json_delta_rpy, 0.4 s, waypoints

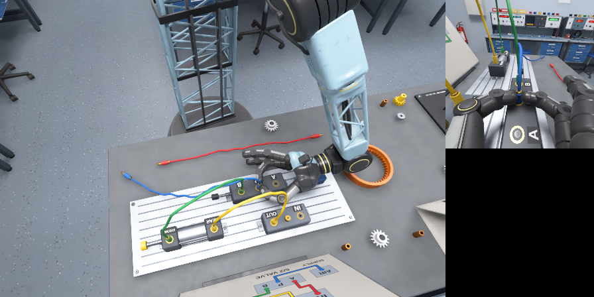R 671 -73 71, -15 -95 -26, -99 15 0, 4, tips 0 -16 159, 30 94 176, 0 11 161, -30 95 176. Base. Camera 906 -272 781, -48 18 -86, 37 93 -2

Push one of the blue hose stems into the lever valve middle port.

{"arm": {"position": {"x": -0.1, "y": 3.5, "z": -9.9}, "rotation": {"roll": 0.6, "pitch": 0.2, "yaw": 0.1}, "grip": 0.00, "thumb": {"thumb_x": 0.0, "thumb_y": 19.3, "thumb_z": -12.8}, "index": {"index_x": 0.0, "index_y": 0.1, "index_z": -0.1}, "middle": {"middle_x": 0.0, "middle_y": -31.0, "middle_z": -24.5}, "ring": {"ring_x": 0.0, "ring_y": 0.1, "ring_z": -0.1}}}
